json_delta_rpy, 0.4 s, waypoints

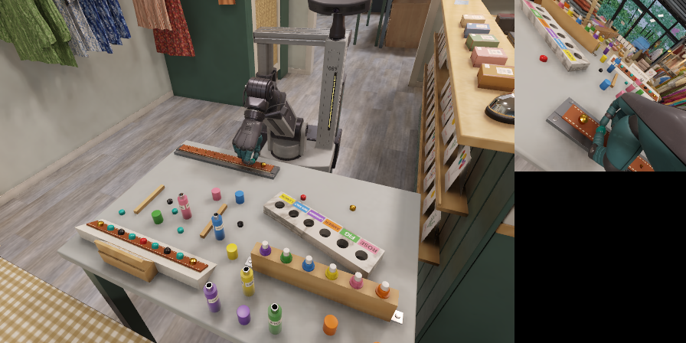R 527 14 22, 0 0 -100, 100 -9 0, 0, tips 18 34 104, 18 61 104, 7 34 78, -8 30 70, -18 31 63. Base. Camera 1221 309 581, -73 -29 -62, -34 94 -5

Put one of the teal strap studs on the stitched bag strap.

{"arm": {"position": {"x": -0.1, "y": 0.3, "z": -4.9}, "rotation": {"roll": 0.1, "pitch": 0.0, "yaw": 0.0}, "thumb": {"thumb_x": -0.1, "thumb_y": 1.1, "thumb_z": -1.0}, "index": {"index_x": 0.2, "index_y": -2.6, "index_z": -0.9}, "middle": {"middle_x": 0.0, "middle_y": 0.0, "middle_z": 0.1}, "ring": {"ring_x": -0.3, "ring_y": 0.0, "ring_z": -1.4}, "little": {"little_x": 1.2, "little_y": 0.3, "little_z": 0.2}}, "base": {"forward": 0.0, "left": 0.1, "turn_left": 0.0}}
